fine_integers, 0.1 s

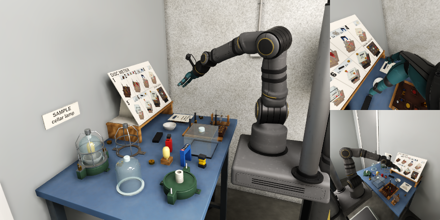R 486 -167 265, 72 26 -64, 14 -96 -23, 81, tips 13 -10 103, 18 89 104, 3 90 105. Base. Camera 89 897 532, 40 -85 -33, -91 -40 -6
48577,-16676,26482,-26255,-552,-11654,8060,1261,-1033,10330,1784,8898,10428,338,8962,10528,0,0,0

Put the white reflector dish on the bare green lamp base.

50019,-16919,21951,-26321,-874,-9410,8060,1258,-1031,10331,1785,8896,10429,337,8960,10529,-8,-9,-2
